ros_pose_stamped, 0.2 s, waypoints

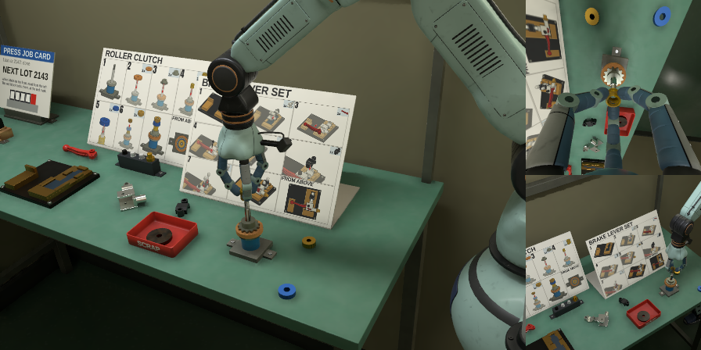R 495 138 152, 0 0 -100, 22 98 0, 16, tips 0 -16 146, 14 8 146, -14 9 146. Base. Camera -124 800 714, 56 -65 -50, -78 -62 -7
pose: {position: {x: 0.4954, y: 0.1377, z: 0.1524}, orientation: {x: 0.109, y: 0.994, z: -0.002, w: 0.002}}
gripper: {position: 0.0161}
thumb: {thumb_x: 0.0000, thumb_y: -0.0158, thumb_z: 0.1462}
index: {index_x: 0.0138, index_y: 0.0075, index_z: 0.1459}
middle: {middle_x: -0.0144, middle_y: 0.0086, middle_z: 0.1460}
base: {forward: 0.0000, left: 0.0000, turn_left: 0.000}

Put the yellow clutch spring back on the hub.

pose: {position: {x: 0.4954, y: 0.1377, z: 0.1477}, orientation: {x: 0.111, y: 0.994, z: -0.002, w: 0.002}}
gripper: {position: 0.0016}
thumb: {thumb_x: 0.0000, thumb_y: -0.0061, thumb_z: 0.1419}
index: {index_x: 0.0016, index_y: -0.0002, index_z: 0.1390}
middle: {middle_x: -0.0024, middle_y: 0.0020, middle_z: 0.1393}
